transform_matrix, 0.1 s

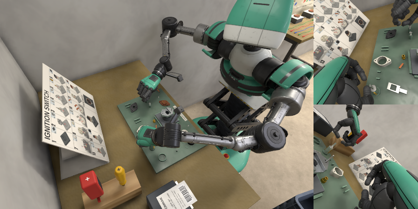R 598 -119 90, 59 14 -79, 65 50 57, 2, tips 17 34 107, 19 59 108, 6 44 74, -10 40 66, -21 39 60. L 668 82 85, -19 -12 -97, -56 83 1, 4, tips 18 -32 107, 18 -60 108, 6 -43 74, -10 -40 66, -21 -39 59. Base. Camera 851 440 745, -34 -58 -74, -87 50 0
right matrix: -0.479 0.645 0.595 0.598 0.852 0.504 0.140 -0.119 -0.209 0.574 -0.792 0.090; gripper: 0.002; thumb: 0.017 0.034 0.107; index: 0.019 0.059 0.108; middle: 0.006 0.044 0.074; ring: -0.010 0.040 0.066; little: -0.021 0.039 0.060
left matrix: -0.809 -0.557 -0.189 0.668 -0.544 0.831 -0.118 0.082 0.223 0.007 -0.975 0.085; gripper: 0.004; thumb: 0.018 -0.032 0.107; index: 0.018 -0.060 0.108; middle: 0.006 -0.043 0.074; ring: -0.010 -0.040 0.066; little: -0.021 -0.039 0.059
base: 0.000 0.000 0.000

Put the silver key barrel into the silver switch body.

right gripper: 0.003; thumb: 0.017 0.034 0.106; index: 0.018 0.059 0.108; middle: 0.006 0.044 0.075; little: -0.021 0.039 0.059
left matrix: -0.870 -0.481 -0.108 0.669 -0.479 0.876 -0.053 0.081 0.120 0.005 -0.993 0.084; gripper: 0.003; thumb: 0.017 -0.034 0.107; index: 0.018 -0.060 0.107; middle: 0.006 -0.044 0.074; ring: -0.009 -0.040 0.065
